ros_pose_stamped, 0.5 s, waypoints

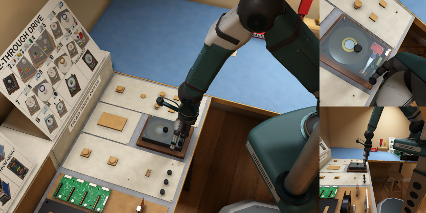R 285 340 87, -41 44 -80, 55 -58 -60, 49, tips 15 3 124, 15 92 125, 6 44 74. Base. Camera -340 606 1145, 59 -19 -79, -31 -95 0
pose: {position: {x: 0.2852, y: 0.3402, z: 0.0870}, orientation: {x: -0.880, y: -0.352, z: 0.115, w: 0.296}}
gripper: {position: 0.0493}
thumb: {thumb_x: 0.0154, thumb_y: 0.0033, thumb_z: 0.1244}
index: {index_x: 0.0148, index_y: 0.0915, index_z: 0.1250}
middle: {middle_x: 0.0064, middle_y: 0.0437, middle_z: 0.0740}
base: {forward: 0.0000, left: 0.0000, turn_left: 0.000}

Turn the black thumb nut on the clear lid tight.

pose: {position: {x: 0.3043, y: 0.3439, z: 0.0867}, orientation: {x: -0.933, y: 0.172, z: -0.056, w: 0.311}}
gripper: {position: 0.0343}
thumb: {thumb_x: 0.0152, thumb_y: 0.0028, thumb_z: 0.1243}
index: {index_x: 0.0141, index_y: 0.0805, index_z: 0.1252}
middle: {middle_x: 0.0057, middle_y: 0.0439, middle_z: 0.0739}
base: {forward: -0.0001, left: 0.0000, turn_left: 0.001}
